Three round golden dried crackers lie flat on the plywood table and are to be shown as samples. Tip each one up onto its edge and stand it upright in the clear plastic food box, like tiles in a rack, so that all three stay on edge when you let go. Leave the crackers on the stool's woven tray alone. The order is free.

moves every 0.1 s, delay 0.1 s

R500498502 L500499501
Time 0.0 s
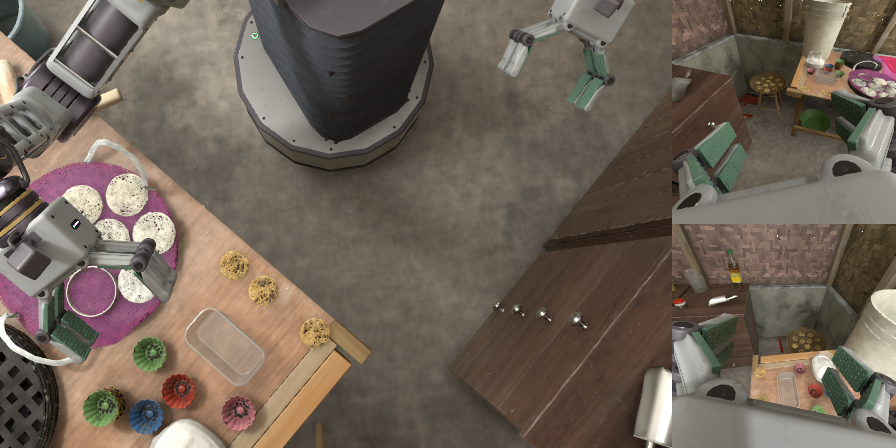C584 R444656242558545432419522445112e387716326 L575691321460547421409469528112e604747422

Re496497502
Re491494506
Re488491509 L501498502
Re488490510
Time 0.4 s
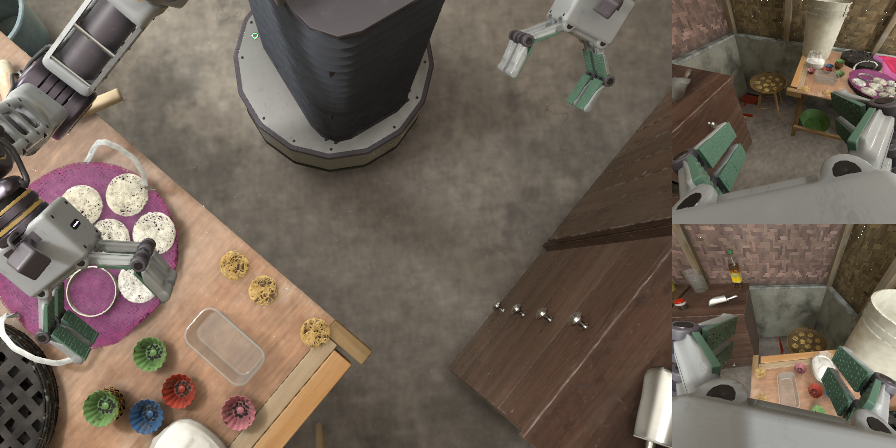C584 R444656242558546433419522445112e386715328 L575691321460547421409469528112e604747422

R501498502e488490510
Re489490509
Re489490509
Re490490508
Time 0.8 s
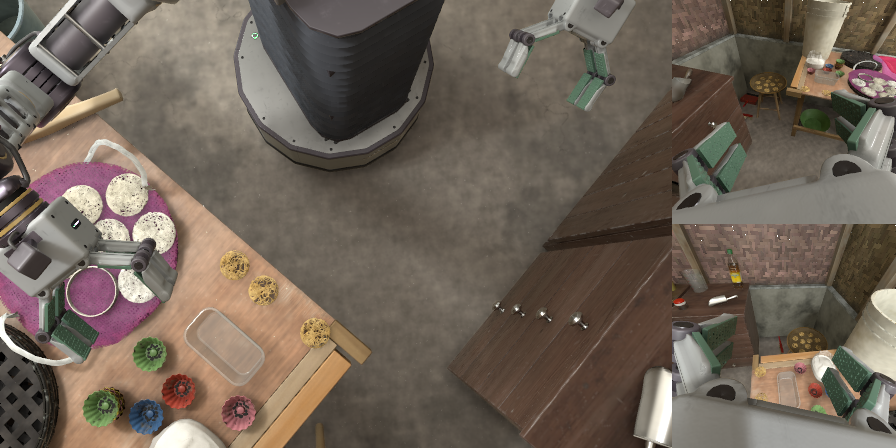C584 R444656242558545433419522445112e381711332 L575691321460547421409469528112e604747422

Re490490509
Re491490508
Re492490507
Re492490507
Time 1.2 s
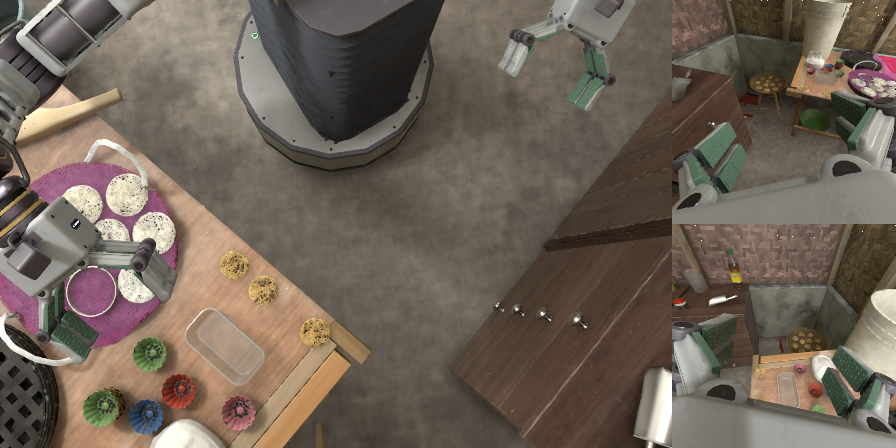C584 R444656242558545433419522445112e377707335 L575691321460547421409469528112e604747422

Re492489508
Re493490507
Re493490507
Re493490507
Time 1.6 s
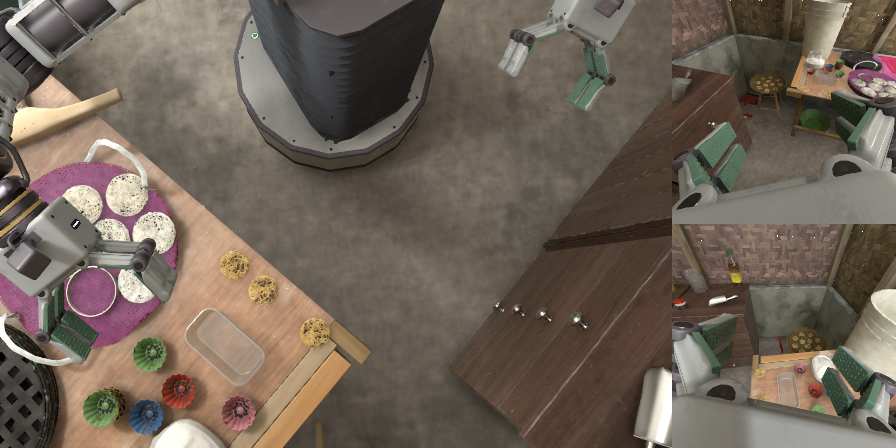C584 R444656242558545433419522445112e374703338 L575691321460547421409469528112e604747422

hold
Re497494503
hold
hold
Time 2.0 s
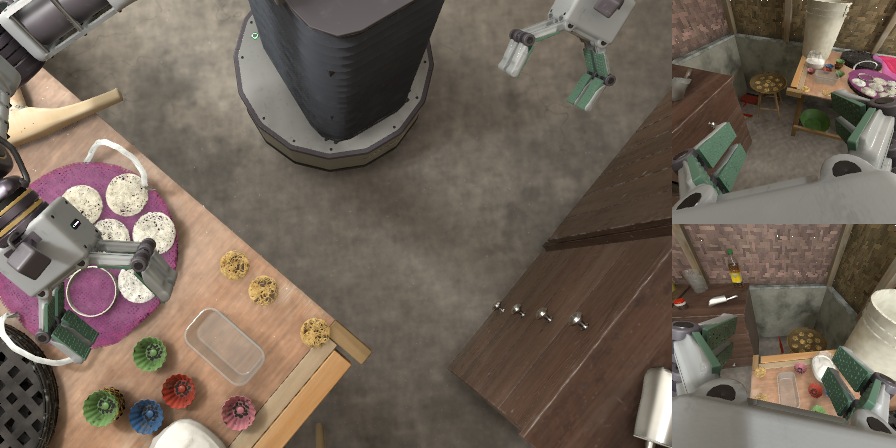C584 R444656242558546433419522445112e372701341 L575691321460547421409469528112e604747422

hold
L500500502
R501503501e500504499 L500504502e500506499
R501511501e500512499 L500512501e500514498
R500520501e500520500 L501520501e500521499
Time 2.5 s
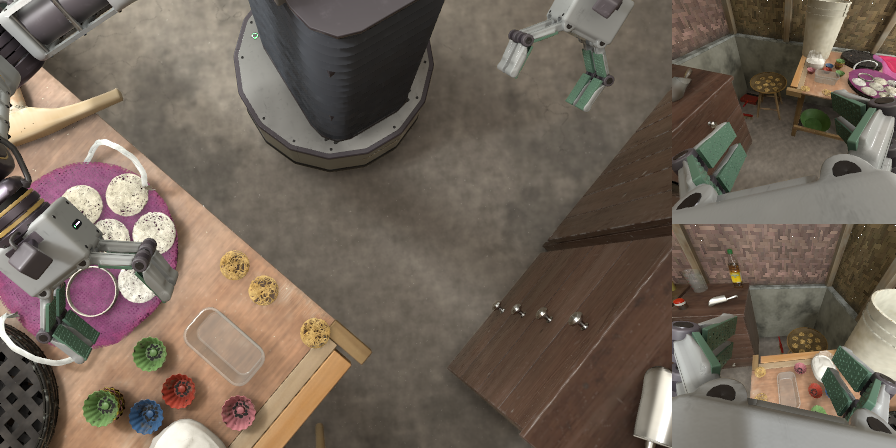C584 R444658242558545433419522445112e371701341 L575692322460547421409469528112e604748423

R500524501e500524501 L501525501e499524503
R500524502e500524501 L500524502e499524503
R501521503e500522501 L500523502e499523501
R500520502e500521500 L500521501e500522500
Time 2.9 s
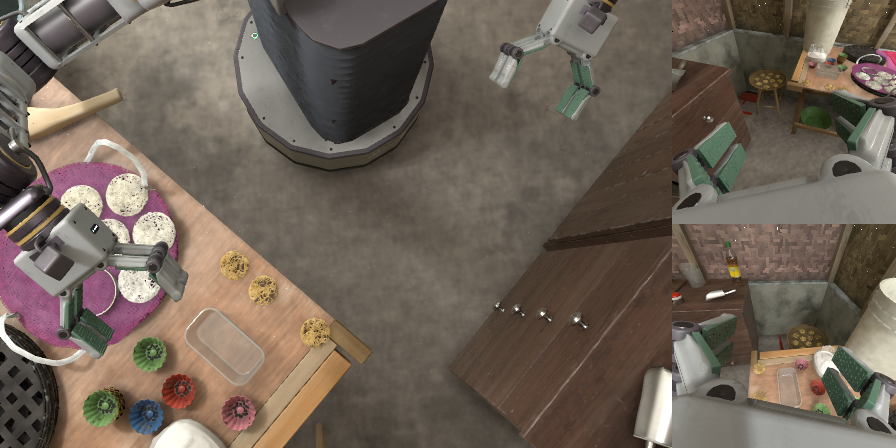C584 R444668242558545433419522445112e371710342 L575703322460547421409469528112e603757424

R500520501e500521499 L501520501e500521500
R500519501e500520499 L501519501e501520499
R500518502e500519499 L501518501e501520498
R500516502e500518498 L500516502e501520496
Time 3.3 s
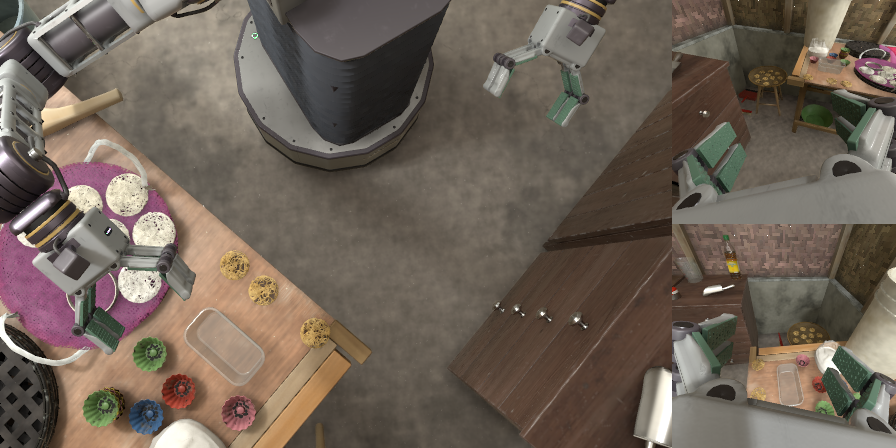C584 R444677242558545433419522445112e371719342 L575712321460547421409469528112e603766424

R501510502e500514496 L500511502e502516493
Le502508494
hold
hold
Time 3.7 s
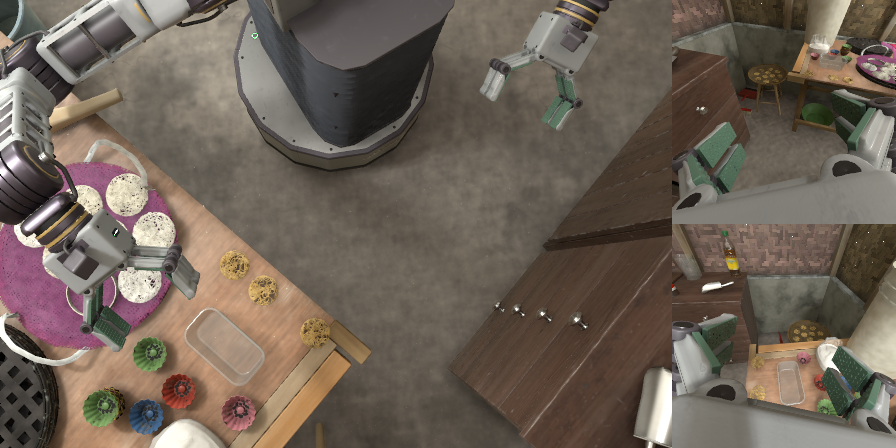C584 R444681242558545433419522445112e371726341 L575716321460547421409469528112e604773422

hold
hold
R501502501502499499460 L495501497499501500460
R502506500504498498460 L487503492499503499460
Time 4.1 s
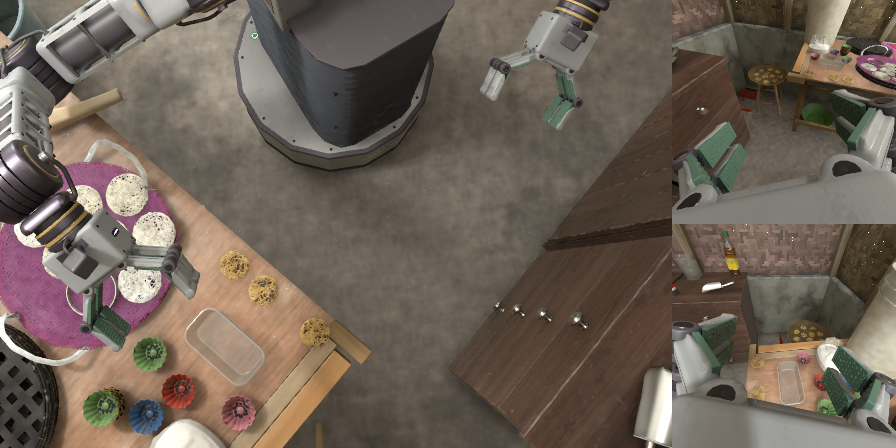C584 R444681242558545433419522445112e371725341 L575716321460547421409469528112e604772422

R504513500508497496460 L476506485499505498460
R506519499513496493460 L465508478498507498466
R508523499516495492460 L458511473497509498500e486502481
R509525499516494491460 L454512471496509497500e483502478
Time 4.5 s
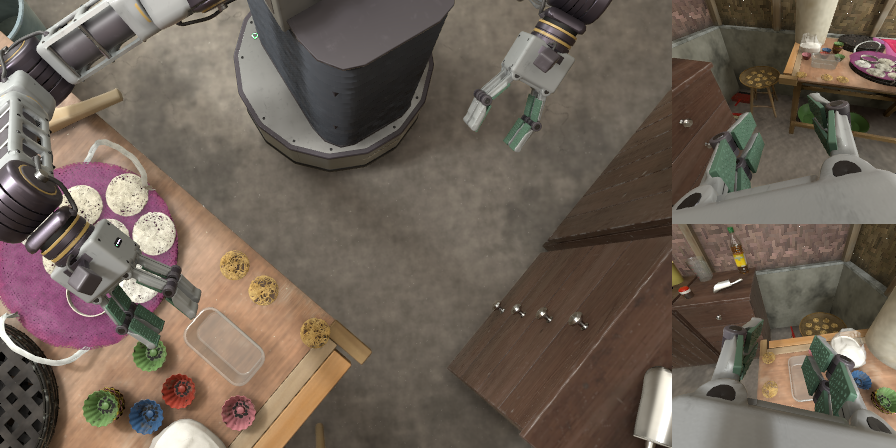C584 R446688241565550443424536446055e371725341 L563719314455546424411472536070e602772418

R509526499517493491476 L453513471496510497500e483501477
R508526499517494491500 L453513471497510497500e484499476
R508525499517494491500 L453512470497510498500e483497475
R509525499517494491500 L452512469497510498500e482496474
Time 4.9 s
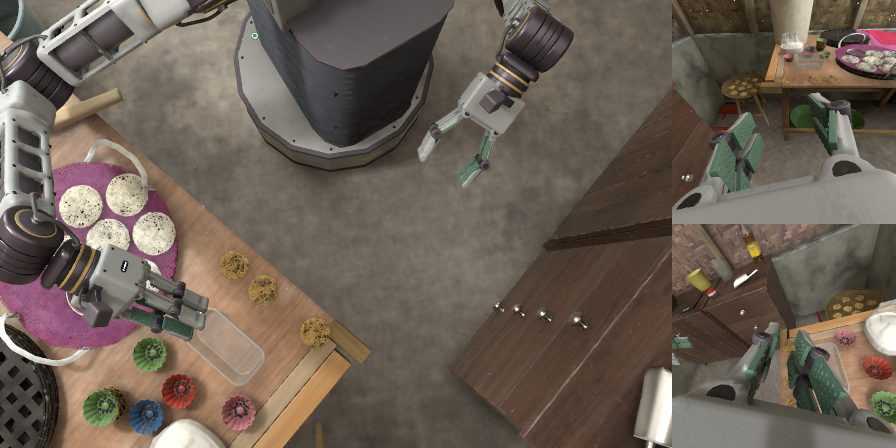C584 R449700240576553461435558451022e372724339 L544725300446545429416478550070e596772408

R509525499517493491500 L452513469496510497500e481495474
R508525499517494491500 L452513470496510497500e480493474
R508525499517494491500 L452512470497509497500e480491473
R508524499516494491500 L453512470497509497500e479490472
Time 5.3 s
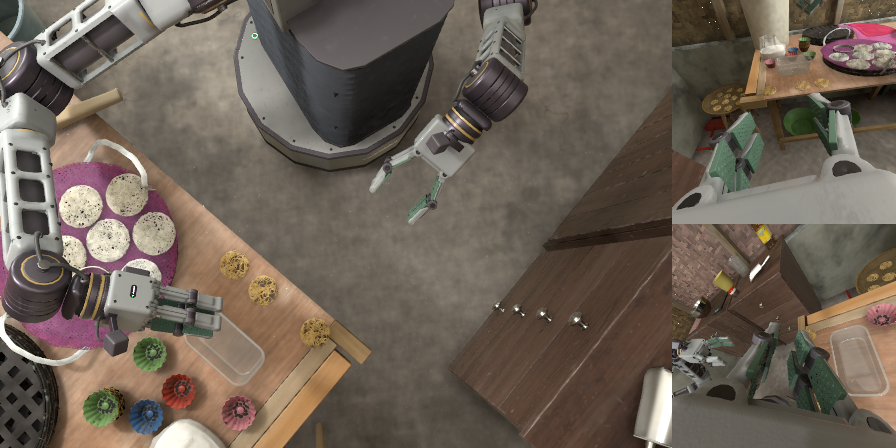C584 R453711239585550482447577463022e372723337 L524731287438545435423484562070e588770398

R509524498516494491500 L453512470496510497500e477488472
R508522498516494492500 L453512470496510498500e476486472
R506517499513495494500 L452512470497510498500e475483472
R504512500509497495500 L452513470497509497500e473481471
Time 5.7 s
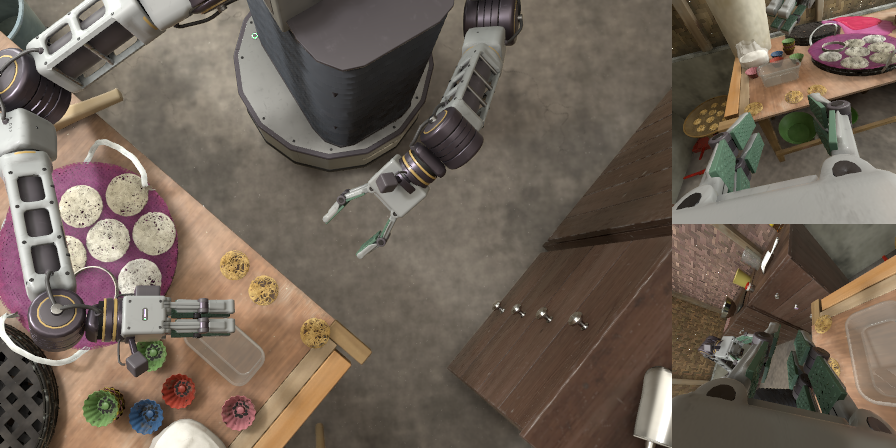C584 R456722238591541500460589479022e373718333 L504737274431545443432490573070e580765386

R503506501 L452512470496510497500e473477470
R501502502502499499500 L452511470496510497500e483469468
L454511472497509498500e491461466
R500498502500500500500 L459510474497508498500e492457468
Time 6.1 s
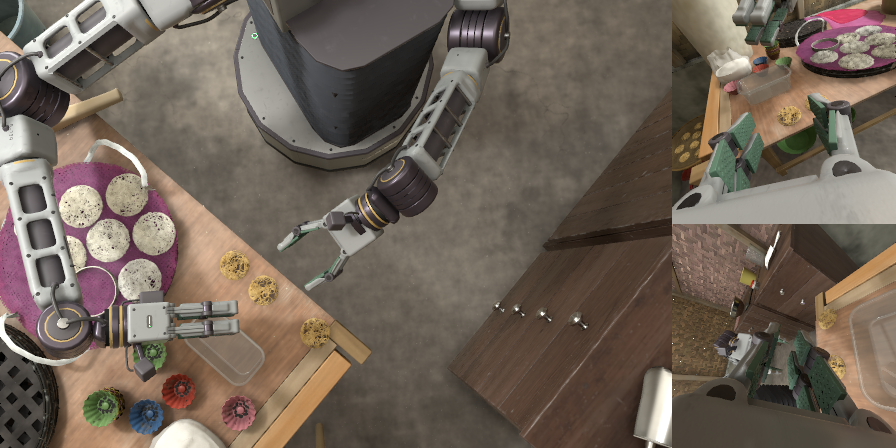C584 R456725238592538505463592484022e374716331 L484742261426546451444496582070e570755374

L468508479497506498500e488463475
L476504484498505499500e486470481
L487502491e491480488
L495499497499501500500e497488494
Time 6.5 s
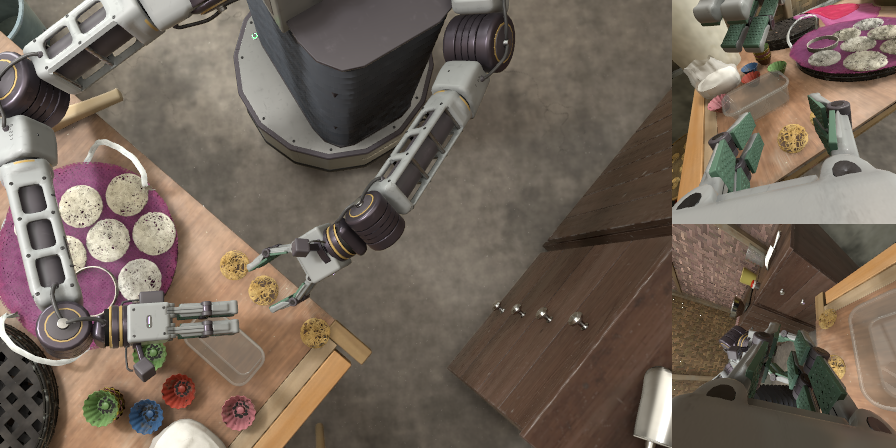C584 R456725238592538505463592484022e374716331 L472746252423547457451499587070e567741363

R501498502 L500498501e499494497
L501498501
hold
R500498501
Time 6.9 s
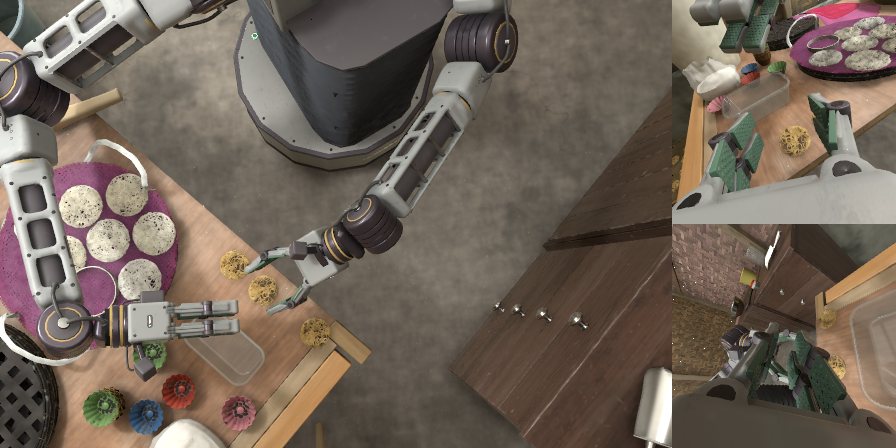C584 R457725238592538505463592484022e374716331 L471747251423547457451500587070e567738362

hold
hold
R501497502 L500497502
R501496503 L500496503
L501496503
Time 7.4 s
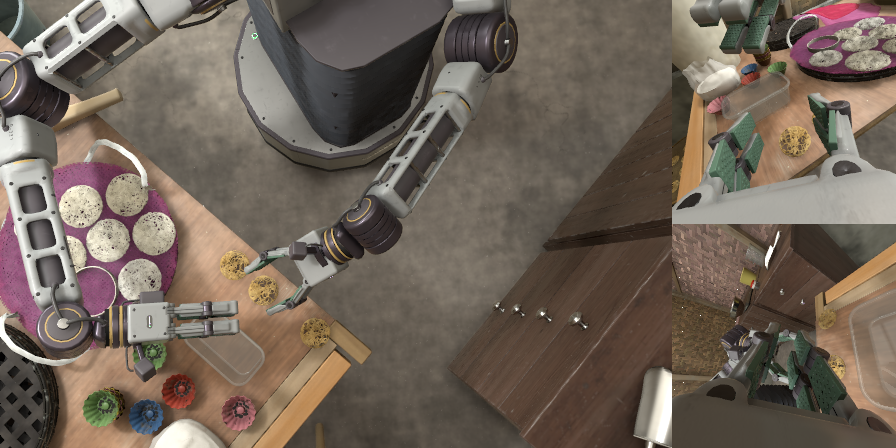C584 R457725238592538505463592484022e374716331 L471747251423547457451500587070e567738362

R500497503
hold
hold
L498503501
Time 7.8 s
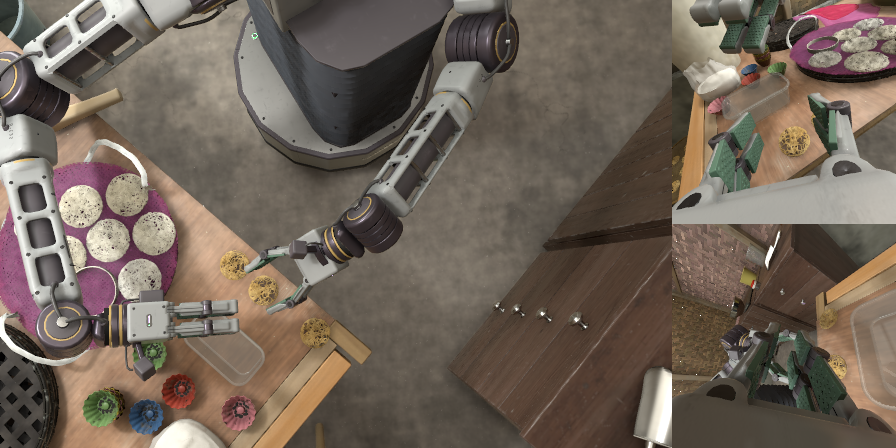C584 R457724238592538505463592484022e374716331 L471746252423547457451500587070e567738362

L496510499
L491520498
L489526497e489496497
L490526497e493492495
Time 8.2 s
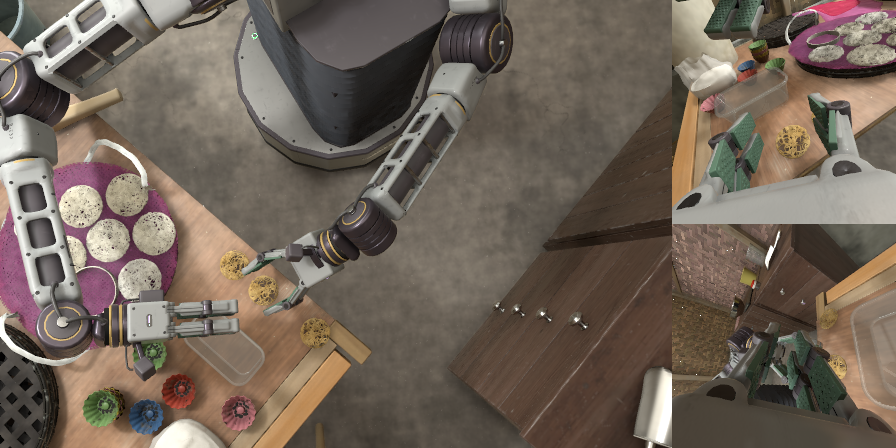C584 R457724238592538505463592484022e374716331 L469752251422547457452500588070e565738362

L495519497e495492496
R501498502 L498511500
L500504501
hold
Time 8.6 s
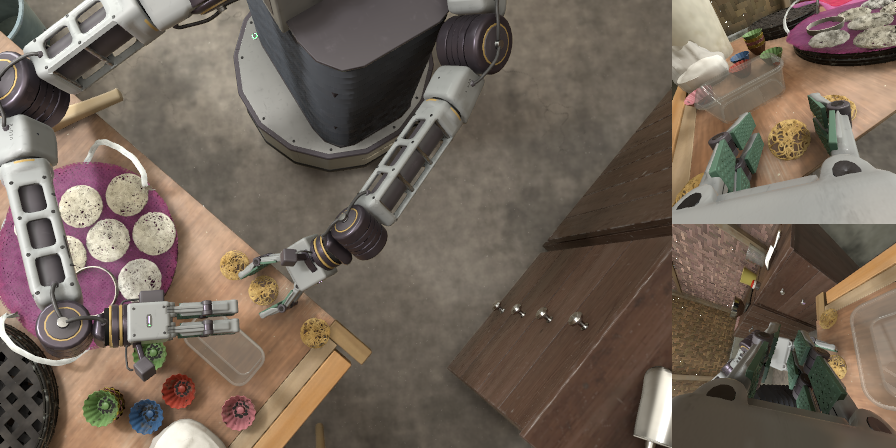C584 R457724238592538505463592484022e374716331 L466760249423546457451500587070e563737361

L501501501
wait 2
L501501502500500499490
L501501502500500499490
L501501501500500499482
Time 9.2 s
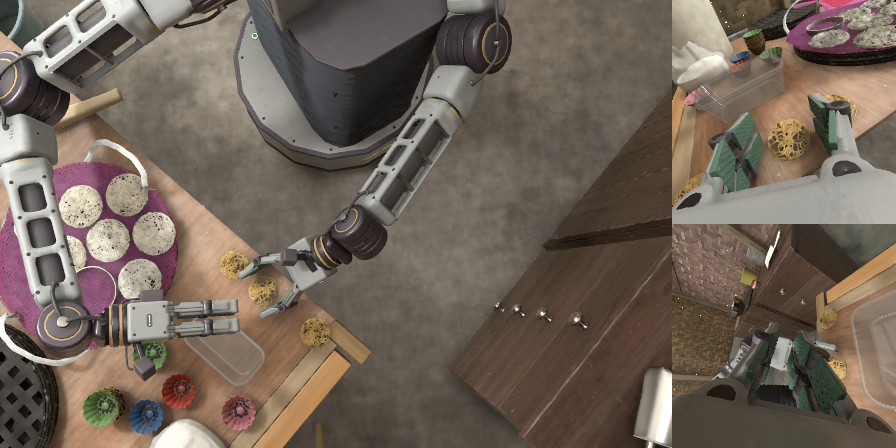C584 R457724238592538505463592484022e374716331 L466760249422546457451500587069e563737361

hold
hold
hold
L501499501
L501495501
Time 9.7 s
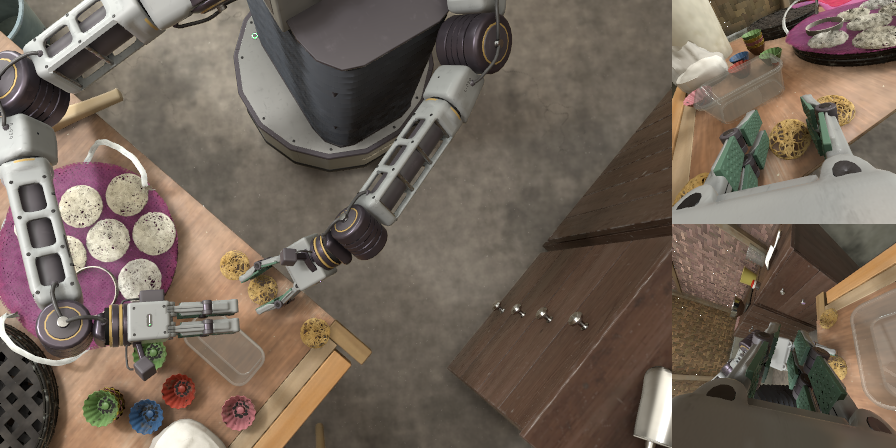C584 R457724238592538505463592484022e374716331 L466759249422547457452500588053e563736361

L502486501500499500500
R501498502 L502475501499498502500
R501499502 L504467502498497506500
L508462502496494511500
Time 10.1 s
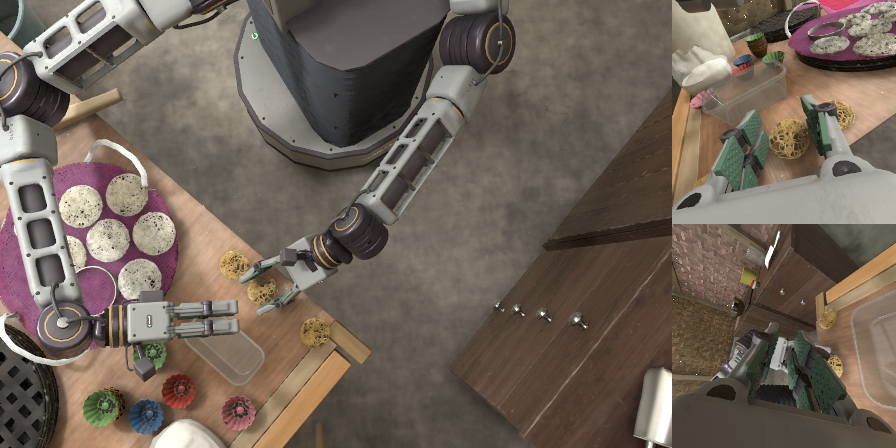C584 R457724238592538505463592484022e374716331 L467755249423546456450500587053e565735360

R501500501 L511460501495492515500
L512459501494491517500
R501499501 L511461501495491517500
R500499501 L510464501495492516500
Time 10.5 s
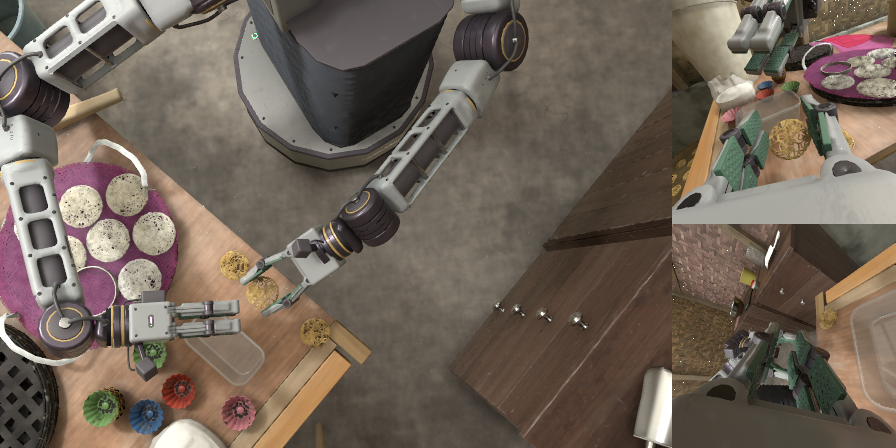C584 R457725238592538505463592484022e374716331 L470740249421528446442495581053e572739363

R500499501 L508471501496494513500
L505481501497496509500
L503490501
L501495502499499502500
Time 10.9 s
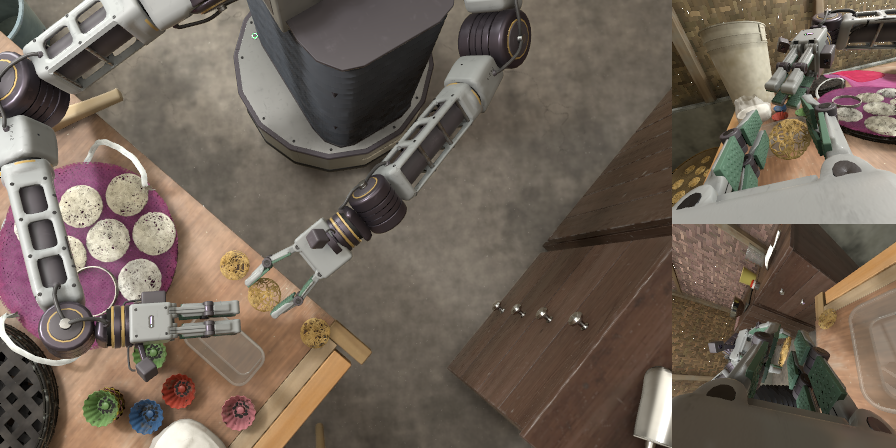C584 R457725238592538505463592484022e374716331 L474728249423511437436488576053e574744366

L501497502
hold
hold
R504502503
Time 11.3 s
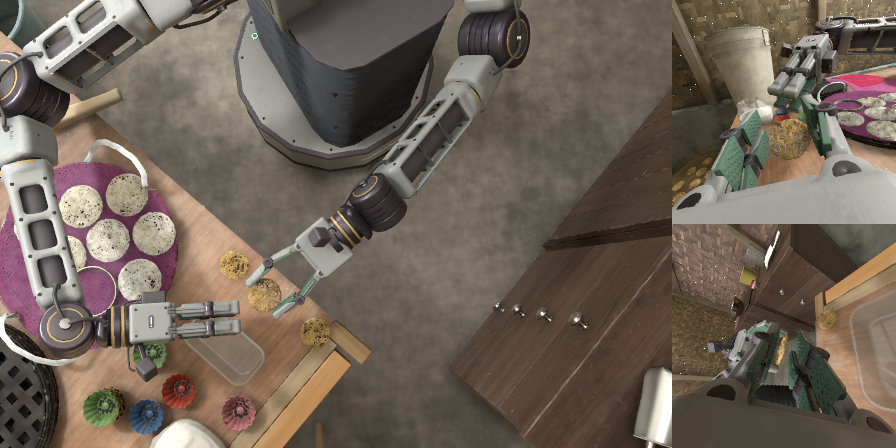C584 R457725238592538505463592484022e374716331 L474728249423509437436488576053e574744367

R508505504
R513508506
R517508507
R517508507
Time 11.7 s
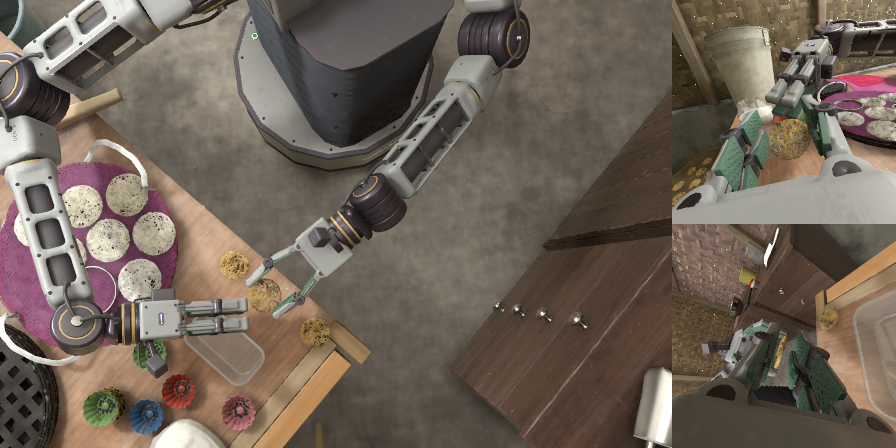C584 R461728239592538505463592484022e374716331 L474728249423509437436488576053e574744367

R515506506
R510503505
hold
hold
